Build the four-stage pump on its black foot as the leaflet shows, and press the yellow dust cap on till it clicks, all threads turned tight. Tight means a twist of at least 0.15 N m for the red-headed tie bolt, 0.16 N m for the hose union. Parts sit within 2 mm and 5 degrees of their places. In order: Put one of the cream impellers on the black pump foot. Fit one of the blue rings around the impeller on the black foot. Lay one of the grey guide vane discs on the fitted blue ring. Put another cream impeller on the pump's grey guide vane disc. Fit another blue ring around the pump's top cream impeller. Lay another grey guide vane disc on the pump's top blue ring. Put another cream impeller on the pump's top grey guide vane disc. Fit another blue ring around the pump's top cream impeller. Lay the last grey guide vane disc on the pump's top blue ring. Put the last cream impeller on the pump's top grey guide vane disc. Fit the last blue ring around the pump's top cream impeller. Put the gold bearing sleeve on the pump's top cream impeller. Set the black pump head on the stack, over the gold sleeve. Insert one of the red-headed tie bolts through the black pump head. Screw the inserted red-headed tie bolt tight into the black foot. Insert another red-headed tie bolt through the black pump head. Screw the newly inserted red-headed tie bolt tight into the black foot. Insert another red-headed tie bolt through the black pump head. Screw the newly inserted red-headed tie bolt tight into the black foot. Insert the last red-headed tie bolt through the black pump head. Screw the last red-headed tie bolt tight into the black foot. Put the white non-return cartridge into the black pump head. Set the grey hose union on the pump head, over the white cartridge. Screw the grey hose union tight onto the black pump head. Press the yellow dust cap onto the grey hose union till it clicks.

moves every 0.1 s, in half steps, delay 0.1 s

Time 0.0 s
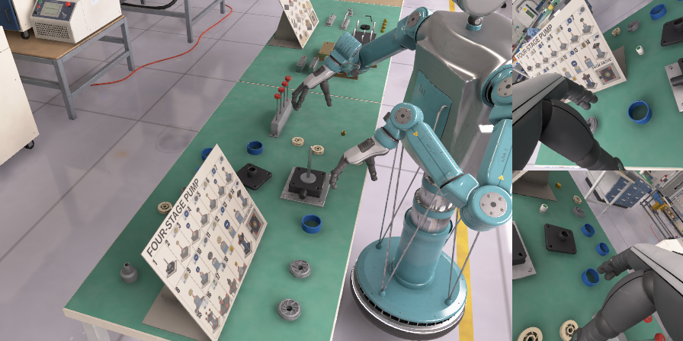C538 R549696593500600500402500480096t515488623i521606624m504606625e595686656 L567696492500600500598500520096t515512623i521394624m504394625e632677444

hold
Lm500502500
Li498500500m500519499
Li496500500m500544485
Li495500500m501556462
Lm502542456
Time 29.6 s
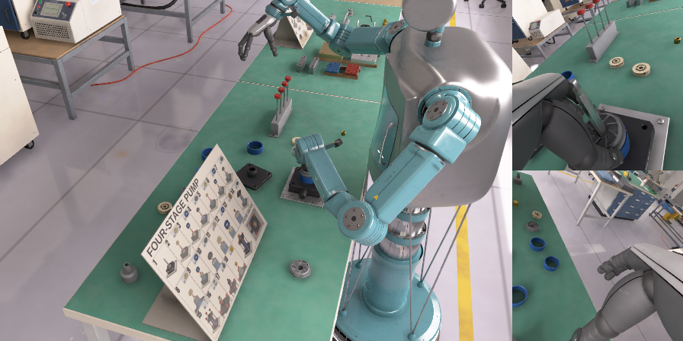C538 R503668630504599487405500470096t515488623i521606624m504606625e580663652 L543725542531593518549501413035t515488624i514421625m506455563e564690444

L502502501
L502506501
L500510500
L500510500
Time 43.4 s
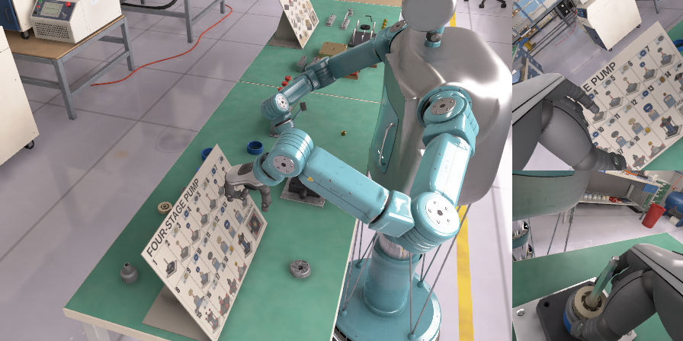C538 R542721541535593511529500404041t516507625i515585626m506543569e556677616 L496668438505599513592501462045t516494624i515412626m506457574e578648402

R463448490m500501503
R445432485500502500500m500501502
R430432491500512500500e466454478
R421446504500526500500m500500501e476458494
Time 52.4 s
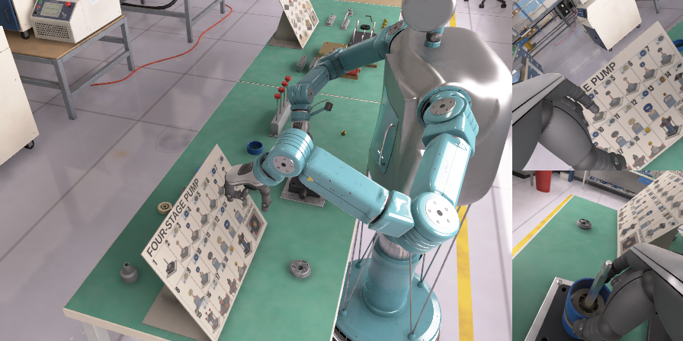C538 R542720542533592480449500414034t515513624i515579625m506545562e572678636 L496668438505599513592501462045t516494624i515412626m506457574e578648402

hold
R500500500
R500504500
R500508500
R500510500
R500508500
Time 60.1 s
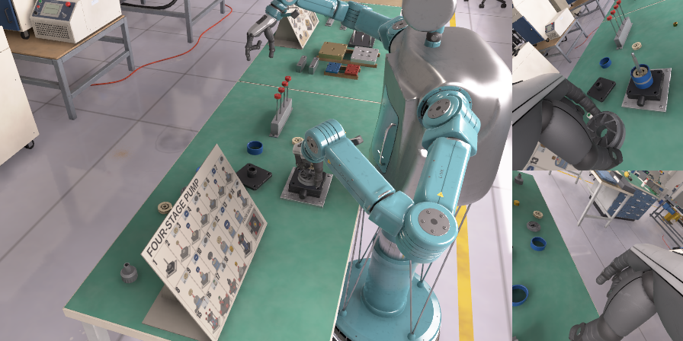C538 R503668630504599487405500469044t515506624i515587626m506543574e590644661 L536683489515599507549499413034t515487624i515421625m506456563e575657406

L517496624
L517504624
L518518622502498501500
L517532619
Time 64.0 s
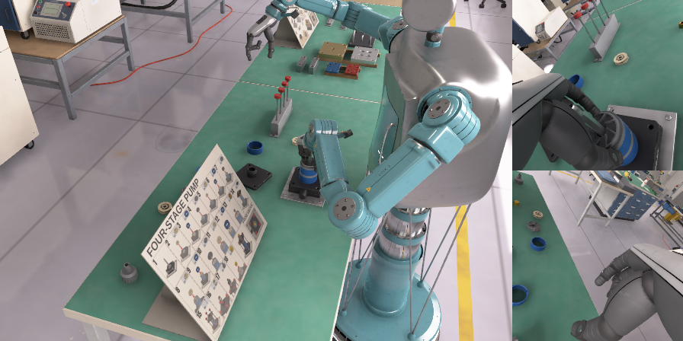C538 R503668630504599486405500469038t515510624i515583626m506543574e590644661 L543719542514599508549500413037t515489624i515418625m506456563e558686446

Rt500501500i500498500 L500498500t500506500i500494500m500500502
R503504499t500503500i500497500 L498494499t500505500m500501506
R514522491500496500500t501509499i501491499m500500498 L491480495t500503500m500502507
R527544483500488500500t500502500i500498500m500501500 L480466490m500501507
R542568475498482499500t500499500i500501500m500500501 L465446480m500500505
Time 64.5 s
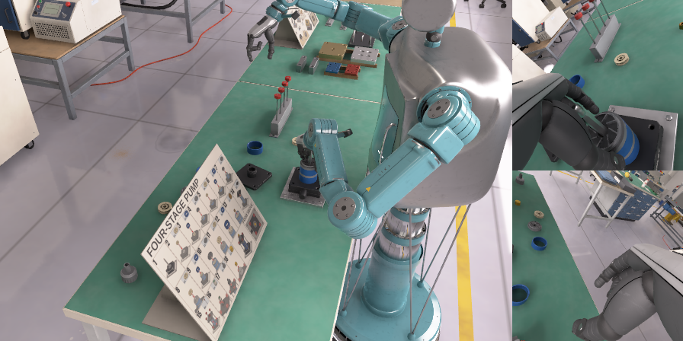C538 R505671629504599487406500467029t516516624i516577625m506543573e593644662 L542716541514599508549500413044t515494624i515413625m506457569e556684446

R552582469498480499500m500500501 L450428470m500499504
R556588466498478499500 L443422454498498499500
R556588466498478499500 L442428438498494499500
R556588466499478497500 L448442414500486500500
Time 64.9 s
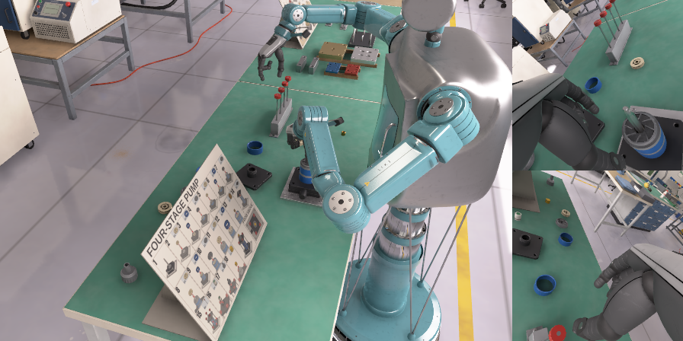C538 R516689622507599487412500453033t515513624i515580625m506544574e602644664 L531701533514599508550499414044t515494624i515413625m506456574e551674440

R556588466498476499500 L455456396500480500500
R556588466498476499500 L461464388500478500500
R556588466498478499500 L461464388500478500500e542456418
R554588465498478499500 L460464387499478502500
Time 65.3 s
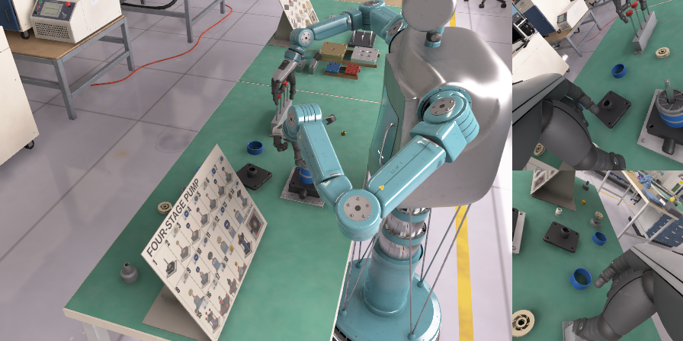C538 R529708615510599487421500438033t515513624i515580625m506544574e606645665 L522691511513599510562500422044t515494624i515413625m506456574e559665422

R553584467498478499500 L461464385497476501500
R543570473499482497500 L462466386498476499500
R531550480499488497500e495514497 L460464387500478500500
R516526490500494500500e494502499 L460464387499478502500
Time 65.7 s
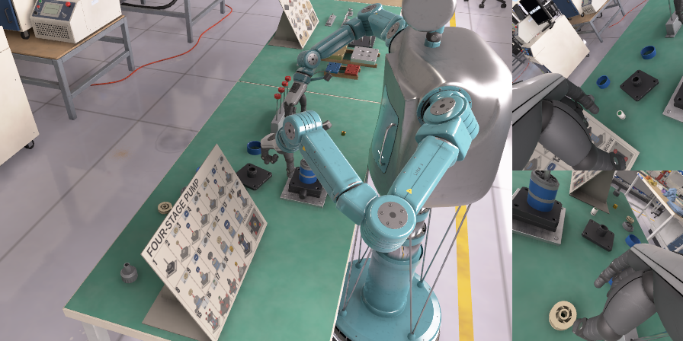C538 R539725608513598488431500428033t515513624i515580625m506544574e605649664 L513683487510599511575500434044t515494624i515413625m506456574e569656409

L461464385497478501500
L461464385498478499500
L460464387500476500500
L461466388499476502500
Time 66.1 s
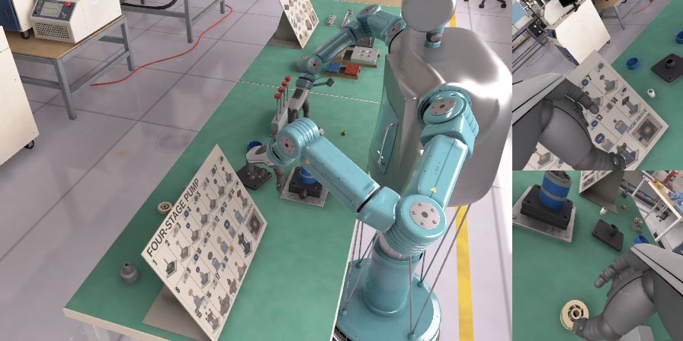C538 R540726608512599488432500426033t515513624i515580625m506544574e605649664 L504675462508599513585500447044t515494624i515413625m506456574e577650403

L462466390497478501500
L470472410497482501500
L479480437497488501500
L488490467498494499500
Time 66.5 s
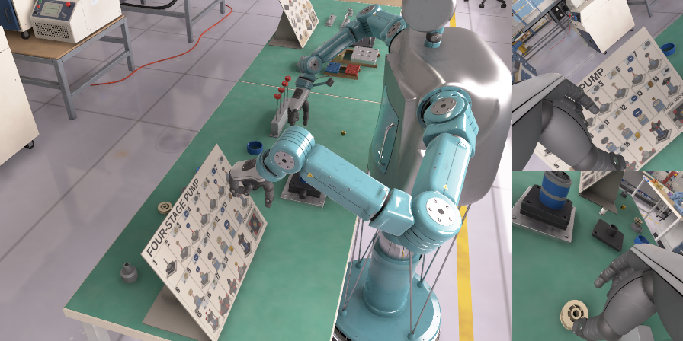C538 R540726608512599488432500427033t515513624i515580625m506544574e605649664 L497669441505599513592500460044t515494624i515413625m506456574e579647401

hold
hold
hold
R500536500
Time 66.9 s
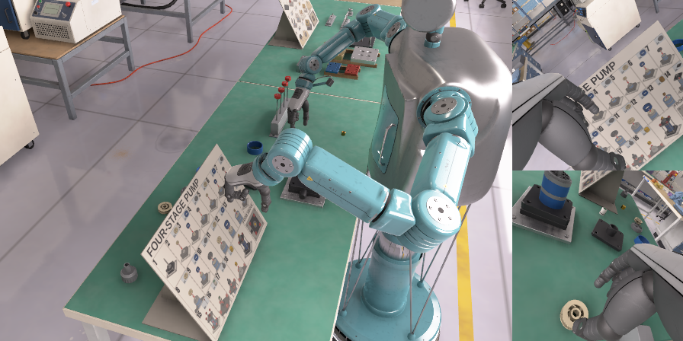C538 R540726608512599488432500427033t515513624i515580625m506544574e605649664 L496668438506599513592500462044t515494624i515413625m506456574e578647402

R498570499
R499574497
R500556500
R502532501
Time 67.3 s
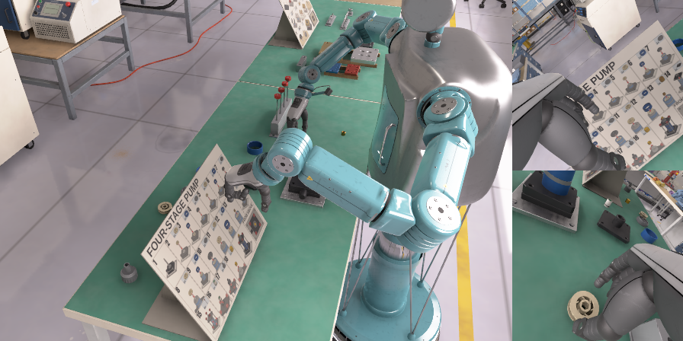C538 R540739608513598488432500426033t515513624i515580625m506544574e602656662 L496668438506599513592500462044t515494624i515413625m506456574e578647402

hold
hold
hold
Rt500506500i500495500
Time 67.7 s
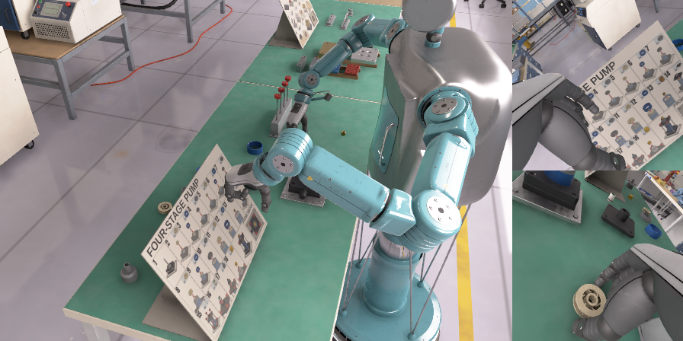C538 R540741608512599488432500427034t516513624i515580625m506544574e602657662 L496668438506599513592500462044t515494624i515413625m506456574e578647402

hold
Ri500495500
Rt499505500i500495500
Ri500495500
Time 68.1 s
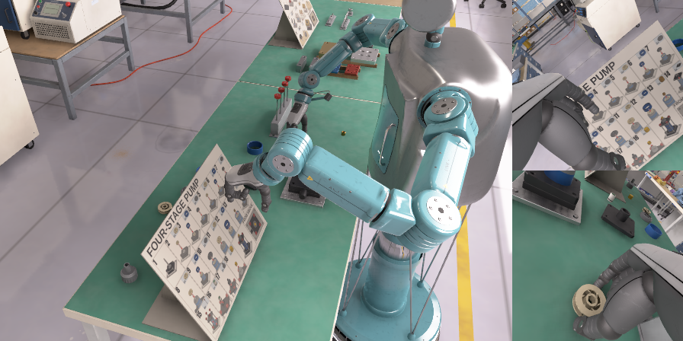C538 R540741608512599488432500427028t516516624i515575626m506544574e602657662 L496668438506599513592500462044t515494624i515413625m506456574e578647402

Rt499504500i500495500
Rt500505500i500494500
Ri500494500
Ri500496499
Rt500510498i501490497m500500498
R500502500t501516497i502485496m500500497
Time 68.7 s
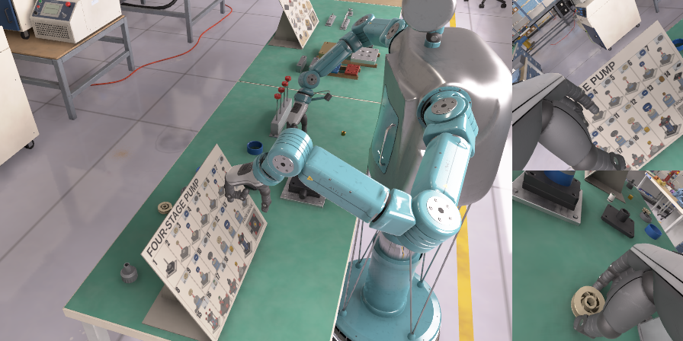C538 R540741608512599488432500427025t516517625i515571626m506544574e602657662 L496668438506599513592500462044t515494624i515413625m506456574e578647402

R500496500t501517497i502485496m500500497
R501484498t500518497m500500497
R501470498t500515497i501487497m500500497
R500448496500496500500t500509499i501492499m500500497
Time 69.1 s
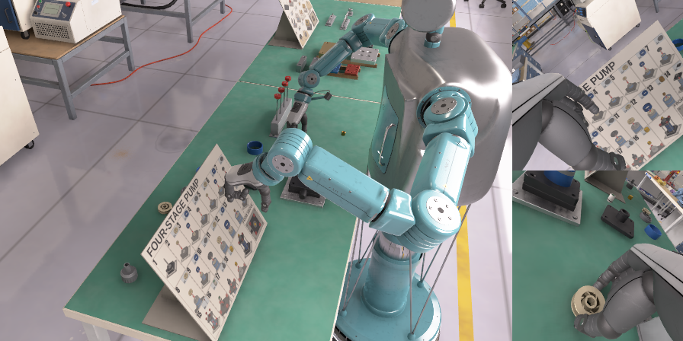C538 R540739608512599488432500427023t516518624i516570625m506544570e603655662 L496668438506599513592500462044t515494624i515413625m506456574e578647402

R499424488500494500500t500508499i500493499m500500497
R500404473500488500500t500507499m500500497
R502394461498482499500t500508499i501491498m500500497
R502390456498478499500t500510499i501489498m500500497
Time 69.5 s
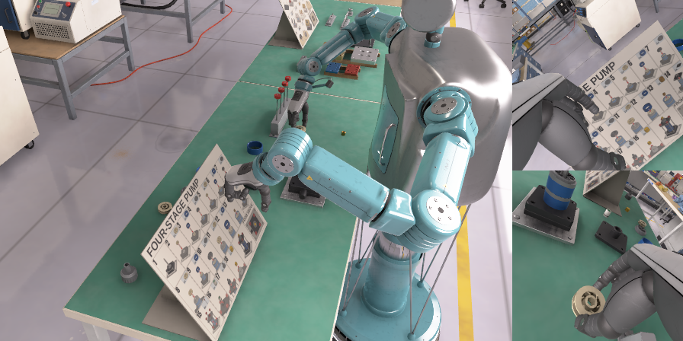C538 R540722604513599489437500422024t515518624i515571626m506544566e604648664 L496668438506599513592500462044t515494624i515413625m506456574e578647402

R502388456500478500500t501512498i502488497
R503388454500480500500t501514498i502487497m500501498
R502390452499480497500t501515497i502486496
R503398443499478497500t501517497i502484496
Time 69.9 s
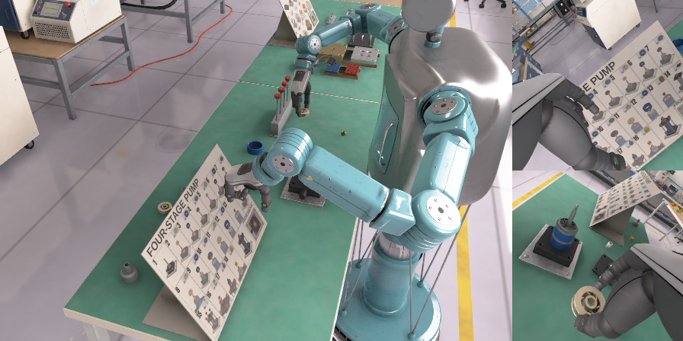C538 R541697594514599491450500413024t515518624i515570625m506544564e599647663 L496668438506599513592500462044t515494624i515413625m506456574e578647402

R503412429498476499500e427516476
R505448408500476500500e412522466
R505484390500478500500t501514497i502487497
R505508381498478499500t500509499i501492499
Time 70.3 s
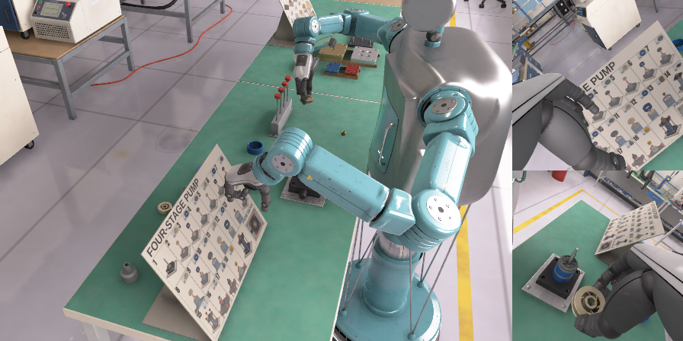C538 R542682577516599494466500406024t515518624i515570625m506545563e581652656 L496668438506599513592500462044t515494624i515413625m506456574e578647402

R505522381498478499500t501508499i501493499
R506542388500480500500
R505556399499480502500t501510499i501490498
R505554421497484501500t500512498i501488497
